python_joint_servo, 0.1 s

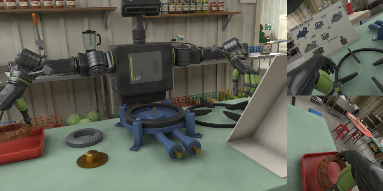R joints 131 91 -120 108 -120 82 -120, 426 -536 64, 1 -2 -100, 72 -69 2, 96, tips 15 -13 122, 21 111 121, 4 111 123, -12 108 121, -28 103 103. L joints 83 84 -71 132 -112 61 -123, 429 272 76, 15 -21 -97, -99 0 -15, 32, tips 15 -23 124, 21 -71 125, 4 -70 125, -12 -71 121, -27 -73 110. Torso joints 260. Base. Camera 1195 -368 325, -92 29 -25, 31 95 -5
right.servo_j([2.290, 1.580, -2.086, 1.877, -2.097, 1.434, -2.088])
right.gripper.move(0.096)
right.move_thumb(0.015, -0.013, 0.122)
right.move_index(0.021, 0.111, 0.121)
right.move_middle(0.004, 0.111, 0.123)
right.move_ring(-0.012, 0.108, 0.121)
right.move_little(-0.028, 0.103, 0.103)
left.servo_j([1.444, 1.472, -1.248, 2.310, -1.948, 1.060, -2.142])
left.gripper.move(0.032)
left.move_thumb(0.015, -0.023, 0.124)
left.move_index(0.021, -0.071, 0.125)
left.move_middle(0.004, -0.070, 0.125)
left.move_ring(-0.012, -0.071, 0.121)
left.move_little(-0.027, -0.073, 0.110)
torso.move(0.260)
base.move(0.000, 0.000, 0.000)

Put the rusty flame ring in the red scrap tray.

right.servo_j([2.287, 1.582, -2.084, 1.875, -2.107, 1.433, -2.083])
right.gripper.move(0.094)
right.move_thumb(0.014, 0.017, 0.126)
right.move_index(0.018, 0.086, 0.127)
right.move_middle(0.006, 0.098, 0.125)
right.move_ring(-0.011, 0.103, 0.122)
left.move_middle(0.003, -0.071, 0.125)
left.move_ring(-0.012, -0.072, 0.121)
